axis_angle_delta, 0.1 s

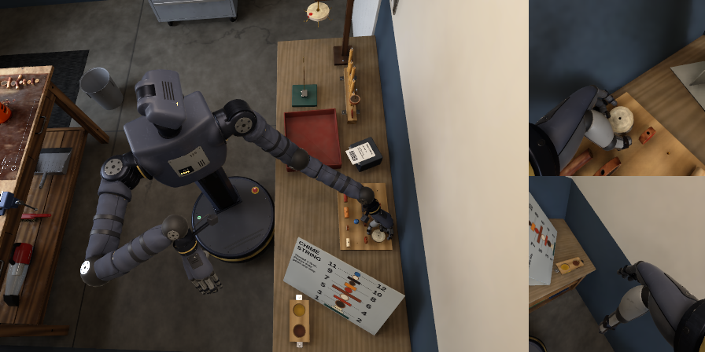R 496 -74 1263, 0 0 -100, 100 0 0, 96, tips 15 -12 123, 21 106 124, 4 106 125, -13 107 122, -28 104 102. L 578 569 808, 31 -29 -91, -69 -72 0, 47, tips 16 -5 124, 15 -89 126, 6 -44 75, -10 -40 66, -22 -39 60. Camera 783 125 2424, -39 7 -92, 43 90 -12

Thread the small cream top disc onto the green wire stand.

right position: 0.1 0.1 0.0; rotation: -0.45 0.79 -0.41 0.1
left position: 0.1 -0.1 -0.4; rotation: 0.79 0.30 0.54 0.1; gripper: 2.9; thumb: -0.1 -1.3 0.0; index: 0.0 1.1 0.0; middle: 0.0 0.0 0.0; ring: 0.0 0.0 0.0; little: 0.1 0.0 0.0
